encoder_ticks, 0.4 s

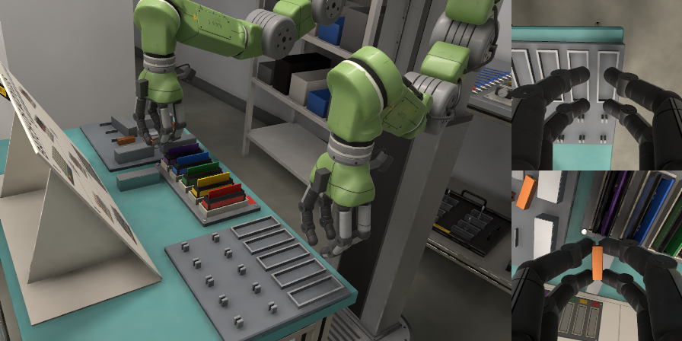R joints -12 6 51 54 124 142 28, 549 -97 88, 1 0 -100, -32 95 -1, 4, tips 18 -9 146, 18 11 146, -18 10 146, -18 -10 146. L joints 19 -15 61 70 112 158 1, 453 328 96, 0 0 -100, 2 100 0, 13, tips 19 14 146, 18 -15 146, -18 -15 146, -18 15 146. Torso joints 791. Base. Camera 890 718 542, -51 -70 -51, -84 54 10
1909,2112,2629,2658,3464,3660,2366,4,18,-9,146,18,11,146,-18,10,146,-18,-10,146,2269,1878,2743,2848,3321,3841,2060,13,19,14,146,18,-15,146,-18,-15,146,-18,15,146,791,0,0,2048

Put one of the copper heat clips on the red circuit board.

1755,2148,2564,2701,3444,3692,2626,0,18,21,127,18,-33,114,-18,-31,116,-18,31,116,2269,1878,2742,2848,3322,3840,2060,13,19,14,146,18,-15,146,-18,-15,146,-18,15,146,791,0,0,2048
